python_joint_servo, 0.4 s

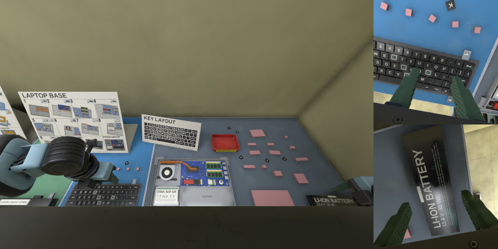R joints 77 107 -92 114 -96 53 -79, 243 -572 58, 0 -1 -100, -100 2 0, 75. L joints 97 72 -98 140 69 -80 70, 305 290 98, -1 1 -100, 0 -100 -1, 48. Torso joints 441. Base. Head 0 50. Camera 171 0 586, 64 0 -77, 0 -100 0
right.servo_j([1.345, 1.863, -1.604, 1.989, -1.684, 0.927, -1.385])
right.gripper.move(0.075)
left.servo_j([1.686, 1.262, -1.707, 2.436, 1.207, -1.388, 1.215])
left.gripper.move(0.048)
torso.move(0.441)
base.move(0.000, 0.000, 0.000)
head.move(-0.001, 0.879)

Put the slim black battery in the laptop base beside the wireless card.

right.servo_j([1.345, 1.862, -1.604, 1.988, -1.683, 0.928, -1.385])
left.servo_j([1.679, 1.416, -1.683, 2.349, 1.253, -1.336, 0.976])
head.move(0.000, 0.878)
